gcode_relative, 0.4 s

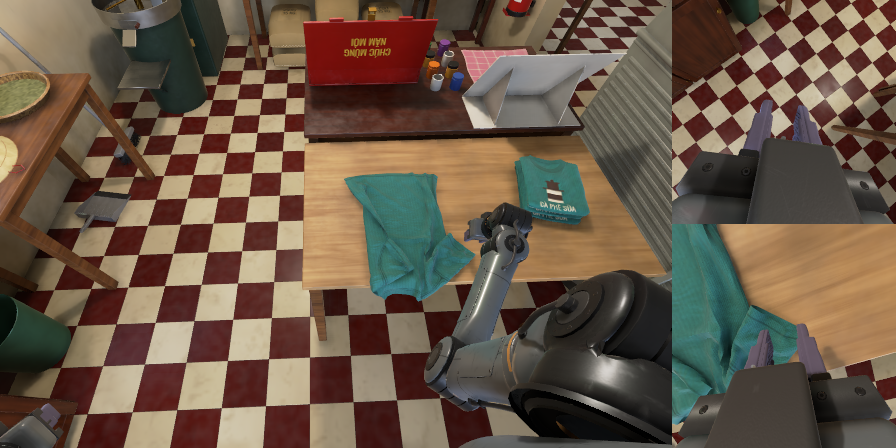R 169 -666 869, 18 -29 -94, -86 -52 -1, 31. L 556 224 1112, 57 -2 -82, -10 -99 -5, 28. Base. Head -52 58. Camera 202 -54 1676, 33 -42 -85, -79 -62 0

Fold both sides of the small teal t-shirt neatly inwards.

T1 G91 G1 X-5.0 Y-0.6 Z-10.5 A0.9 B1.1 C15.6 S35.1
